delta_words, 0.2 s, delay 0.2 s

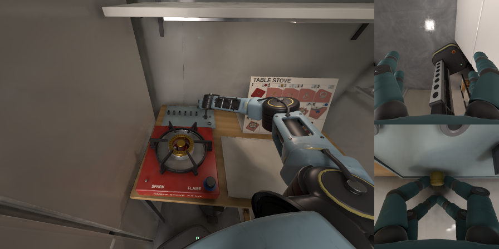R 117 513 691, 3 64 77, -100 0 4, 16, tips 19 -15 130, 19 17 130, -19 5 131, -19 -5 131. L -458 266 -191, -4 100 -7, 13 8 99, 112, tips 19 66 131, 19 -66 131, -19 -66 131, -19 66 131. Base. Head -26 45. Camera 1399, 0 71 70, 100 0 0

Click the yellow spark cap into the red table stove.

R right 1 up 3 near 8 tipaway 0 close 15t500513494i500478491m500478487r500523487 L tipaway 0 B500500500
